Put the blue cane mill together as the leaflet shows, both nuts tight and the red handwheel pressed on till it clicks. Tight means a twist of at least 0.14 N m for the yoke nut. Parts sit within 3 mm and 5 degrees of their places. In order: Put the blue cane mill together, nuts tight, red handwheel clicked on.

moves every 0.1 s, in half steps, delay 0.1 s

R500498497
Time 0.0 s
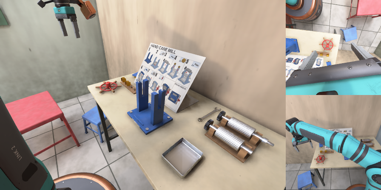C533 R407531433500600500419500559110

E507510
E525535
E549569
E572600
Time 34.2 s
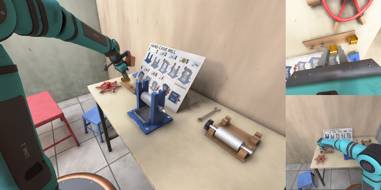C533 R474601447529593521443500582027

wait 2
R505488486
R512476472
R526454445
R537438423
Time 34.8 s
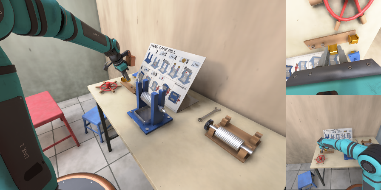C533 R475599444529593521443500582027

R544424406
R547420398
R549418395
R549418395
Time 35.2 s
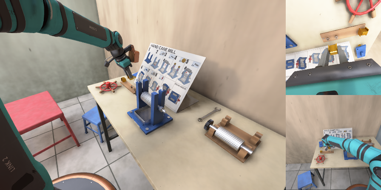C533 R483586428529593522442499582027

R550418394
R550420394
R552426392
R551432389498502499500
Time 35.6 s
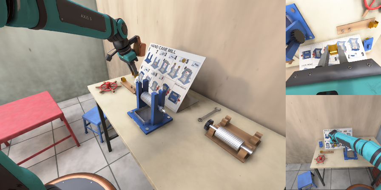C533 R492572409529593522442499582027

R552440385
R552446380
R553454378
R554458377
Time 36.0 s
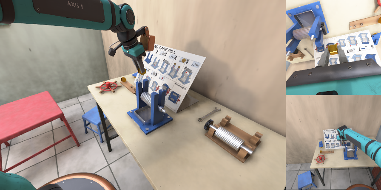C533 R502561388529593522443499582027

R555464375
R555470375
R549484383
R544502399
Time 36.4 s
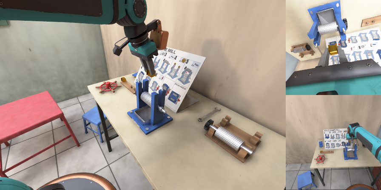C533 R512556366529593522443499582027

R528532432
R513552463
R504546488
hold
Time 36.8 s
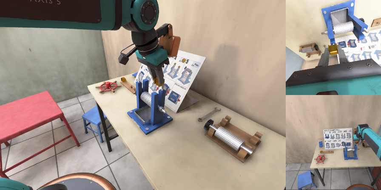C533 R517563355529593521443499582027

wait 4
R498498499
hold
hold
R497500501
R497504501500502500500
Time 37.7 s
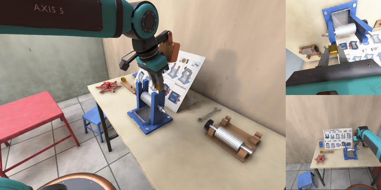C533 R517563355530593521443500582027

R497508501
R497512501503502499500
R497520501
R497526501
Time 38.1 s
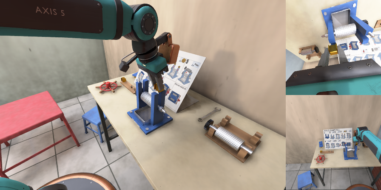C533 R516566355530593521444499583027

R498538499500500500500
R499550497
R499558497
R499556497
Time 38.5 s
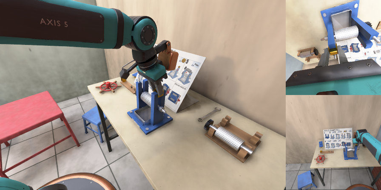C533 R516575355530593521444499583027

R499544497
R499530497
R498516499
R498508499
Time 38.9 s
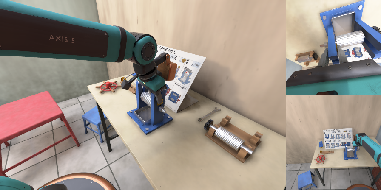C533 R516581355530593521444499583027

hold
hold
R499502497500500500510
hold
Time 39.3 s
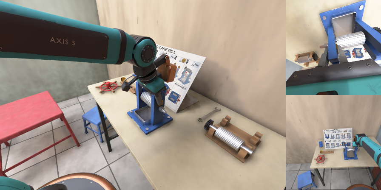C533 R516582355530593521444499583035

hold
R498498499
R498490499
R498478499
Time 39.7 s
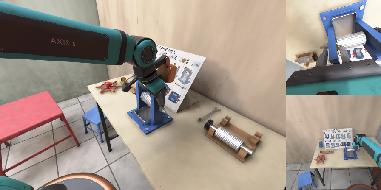C533 R516582355530593521444499583037

R498456499
R498430499
R496412507
R493406522500502500500
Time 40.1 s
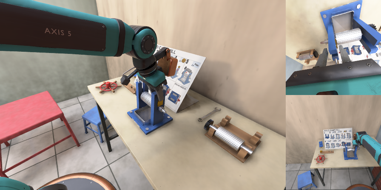C533 R516570356530593521444499583037

R480424551
R467450586500504500500
R452484612
R443512623
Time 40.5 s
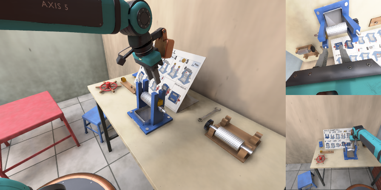C533 R510562371531593520446500584037

R438530626500500500503
R436538625
R436540625
R435544624
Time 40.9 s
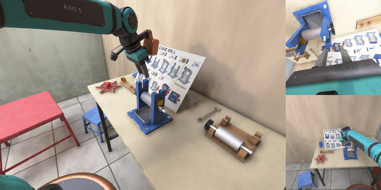C533 R499569394531593519446500584040

R434546622
R432550621502500501500
R432552618
R432554618
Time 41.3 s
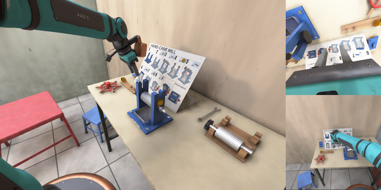C533 R489577414531593519446500584040

R431556615
R431558615
R431558615
R434558615
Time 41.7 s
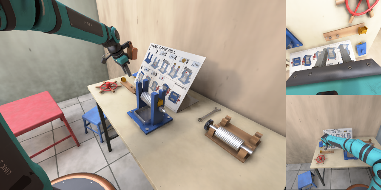C533 R476587435531593520446500584040

R435556613
R437556609
R445546593
R459534569
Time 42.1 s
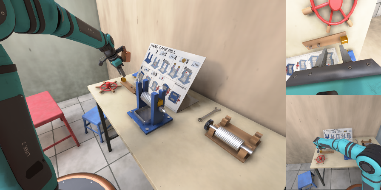C533 R464598456531593519446500584040

R475518539
R489508517
R498500503
R501498498500502500500
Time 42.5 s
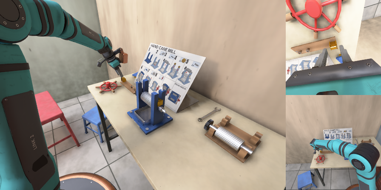C533 R462600460531593520446500584040

hold
hold
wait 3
R502496497
hold
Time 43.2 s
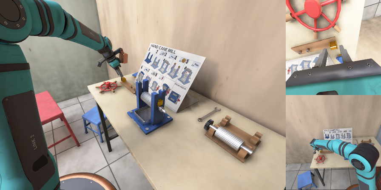C533 R462600460531593519447500585040

hold
hold
R504510500
R510524504
R513536506
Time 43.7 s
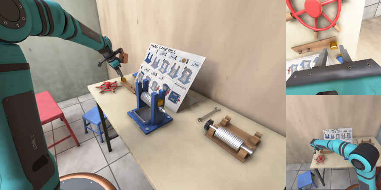C533 R462601460531593519447500585040

R515538507
R511528505503498499500
R508518503
hold
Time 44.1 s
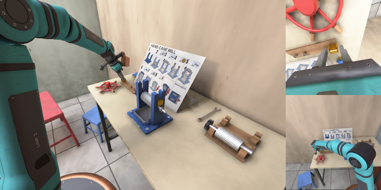C533 R465608462531593520446500584040

R501500498500500500500
R499498497
R499498497500500500460
hold
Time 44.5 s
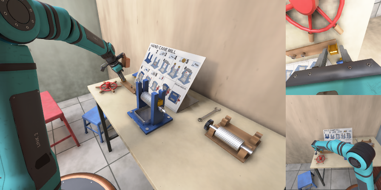C533 R465608462531593520446500584027

hold
hold
R501490498
R501476498
R501462498
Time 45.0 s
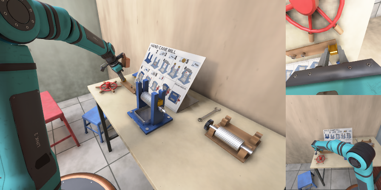C533 R465607462531593520446500584027

R499454497
R499460497
hold
hold
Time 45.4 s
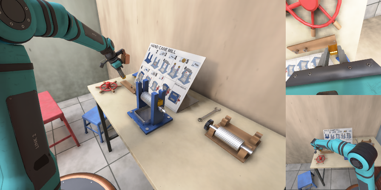C533 R465601462531593520446500584027

hold
R506488487
R514478471
R528460442
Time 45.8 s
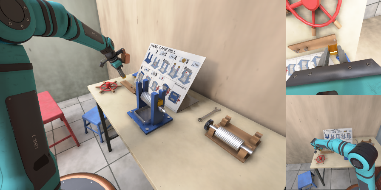C533 R466599459531593520446500584027

R538446418
R547434400
R551430390
R554430390
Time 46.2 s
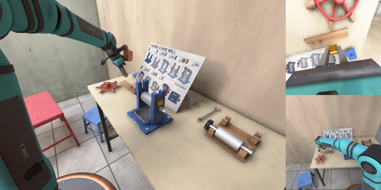C533 R474588441531593521446499584027

R553430387
R553432387
R553434384498500499500
R551438383
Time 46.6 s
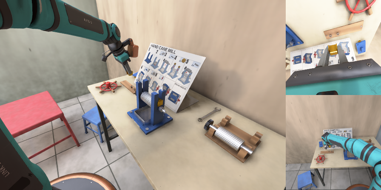C533 R483578424531593521446499584027

R551444380
R550450378
R551452376
R549458372498498499500
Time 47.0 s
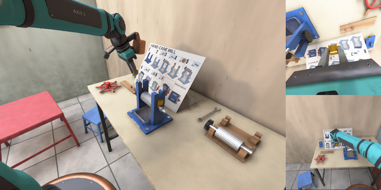C533 R493568399531593521446499584027

R545462374
R537472388498496499500
R527484408
R516492443498498499500
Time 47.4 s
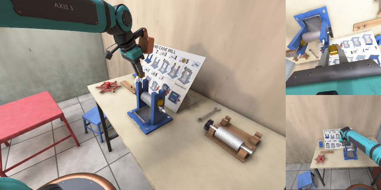C533 R499564382530593521444499583027

hold
hold
R498498499
hold
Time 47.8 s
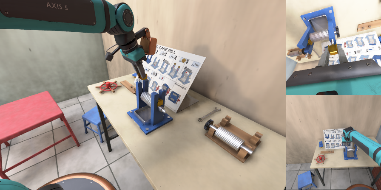C533 R500563379531593520444500583027

hold
hold
R498498499
hold
R498498499
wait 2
R497500501
R497502501
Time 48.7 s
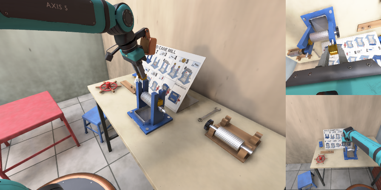C533 R500564379531593520444500583027

R497508501
R497512501
R497520501
R497528501
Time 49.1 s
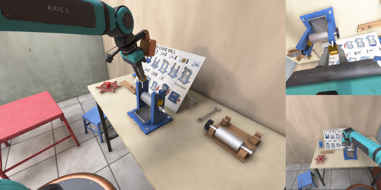C533 R500566379531593520444500583027

R498540499
R498552499
R497556501
R497554501
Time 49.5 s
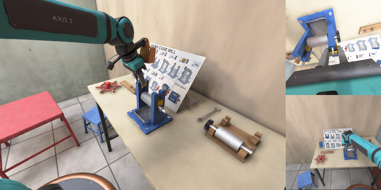C533 R500575379531593520444500583027

R497540501
R497528501
R497514501
R497508501
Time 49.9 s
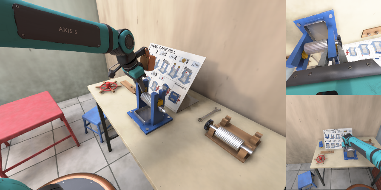C533 R500582379531593520444501583027

R497504501
hold
hold
R497500501502500501510
hold
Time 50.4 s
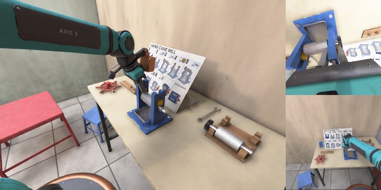C533 R500582379531593520444500583037

hold
hold
R498490499
R498480499
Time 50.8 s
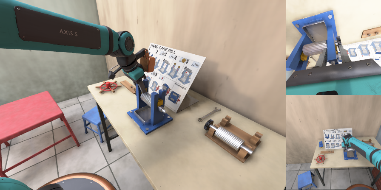C533 R500582380530593521444500583037

R498458499
R499434497
R508414491
R521408483500502500500
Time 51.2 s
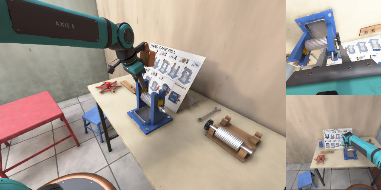C533 R500570379530593521444500583037

R545414470502506501504
R569426455503510502500
R589444441505516503507
R602466432507524504500
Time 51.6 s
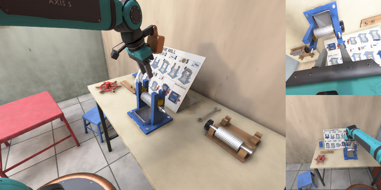C533 R511559372530593521448497586045

R606492429509536508506
R609520427515550510500
R610540428516560512507
R610554431518564513500
